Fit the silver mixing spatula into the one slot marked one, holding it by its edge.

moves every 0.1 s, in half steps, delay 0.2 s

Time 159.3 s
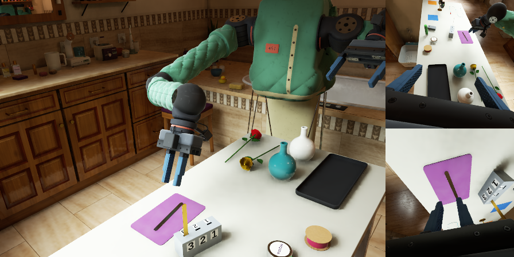C523 R482610411473584453582495443027e465582559 L603556451435561456447504585110e756563492

R498532480e531518477
R498526489
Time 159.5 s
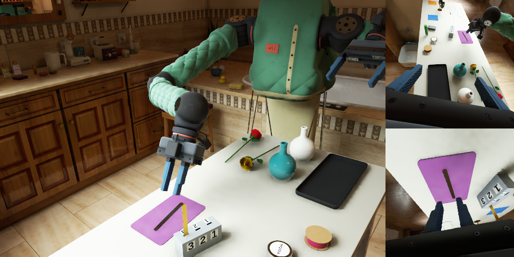C523 R482613408470582452585500447027e467582557 L602557451435561456447504585110e756563492

R499514496500500500500
R500502500
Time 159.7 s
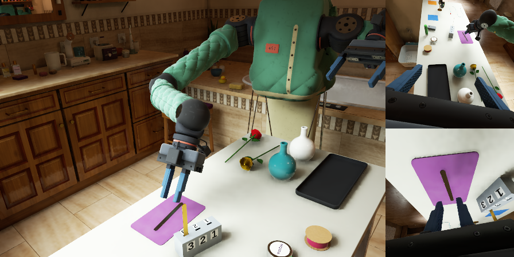C523 R481617406470582451585500448027e469584556 L603557451435561456447504585110e756563492

hold
hold
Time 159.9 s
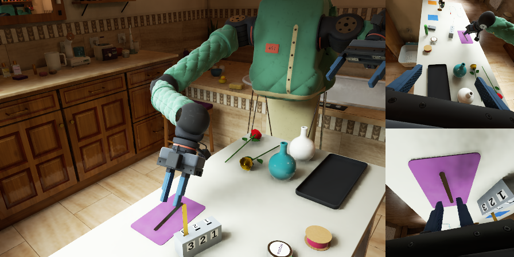C523 R481617406470582451585500448027e469584556 L602557451435561456447504585110e756563492

hold
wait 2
R498494504
